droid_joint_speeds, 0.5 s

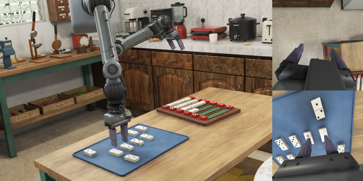R joints 9 98 -95 80 -4 18 -35, 48 -724 872, 0 0 -100, -84 -54 0, 44. L joints 18 8 -11 104 19 -97 12, 580 255 1057, 41 7 -91, 33 -94 7, 94. Torso joints 720. Base. Camera -57 -2026 1434, 14 95 -27, 98 -17 -8

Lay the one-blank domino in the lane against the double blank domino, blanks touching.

[-0.06, -0.07, -0.09, -0.14, 0.16, 0.08, -0.10, 0.53, 0.00, 0.00, 0.00, 0.00, 0.00, 0.00, 0.00, 0.00, 0.000, 0.000, 0.000, 0.000]
